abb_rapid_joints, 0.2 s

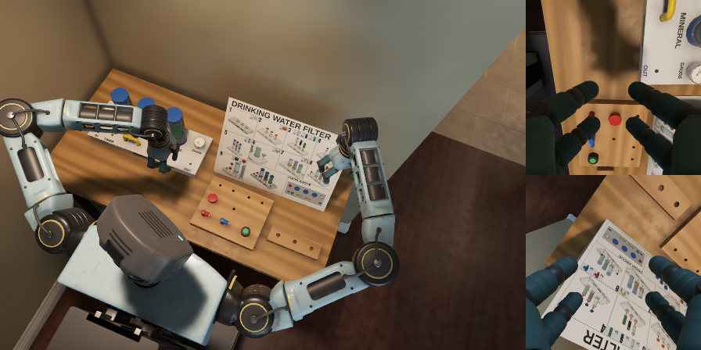R joints 115 53 -104 83 -76 98 80, 522 -313 310, 0 0 -100, -64 77 0, 60, tips 19 -38 131, 19 38 131, -19 38 131, -19 -38 131. L joints 118 52 -113 123 -77 81 66, 394 175 223, 0 1 -100, 100 0 0, 25, tips 18 20 131, 19 -20 131, -19 -20 131, -19 20 131. Torso joints 681. Base. Camera -33 -218 1322, 41 9 -91, 36 -93 8
T_ROB_R: MoveAbsJ [114.8,52.6,-103.6,83.1,-76.3,97.9,79.9], vmax, fine, tool0;
T_ROB_R: g_MoveTo 60.2;
T_ROB_R: Set_thumb [18.6,-38.1,131.0];
T_ROB_R: Set_index [18.6,38.3,131.2];
T_ROB_R: Set_middle [-18.6,38.4,130.8];
T_ROB_R: Set_ring [-18.6,-37.7,131.2];
T_ROB_L: MoveAbsJ [117.8,52.0,-113.1,122.7,-76.8,81.2,66.1], vmax, fine, tool0;
T_ROB_L: g_MoveTo 24.6;
T_ROB_L: Set_thumb [18.4,20.4,131.2];
T_ROB_L: Set_index [18.6,-20.4,131.4];
T_ROB_L: Set_middle [-18.6,-20.2,131.3];
T_ROB_L: Set_ring [-18.6,19.9,131.2];
Set_torso [680.9];
Set_base [0.0,0.0,0.0];

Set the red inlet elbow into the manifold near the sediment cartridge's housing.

T_ROB_R: MoveAbsJ [114.7,52.7,-103.6,83.2,-76.3,97.8,79.9], vmax, fine, tool0;
T_ROB_R: g_MoveTo 59.7;
T_ROB_R: Set_thumb [18.6,-38.2,130.9];
T_ROB_R: Set_index [18.6,38.0,131.2];
T_ROB_R: Set_ring [-18.6,-38.6,131.1];
T_ROB_L: MoveAbsJ [116.5,40.7,-109.8,124.6,-74.5,77.9,77.8], vmax, fine, tool0;
T_ROB_L: g_MoveTo 24.4;
T_ROB_L: Set_thumb [18.4,20.6,131.2];
T_ROB_L: Set_index [18.6,-20.5,131.4];
T_ROB_L: Set_middle [-18.6,-20.3,131.3];
T_ROB_L: Set_ring [-18.6,19.9,131.6];
Set_base [0.0,0.3,0.0];
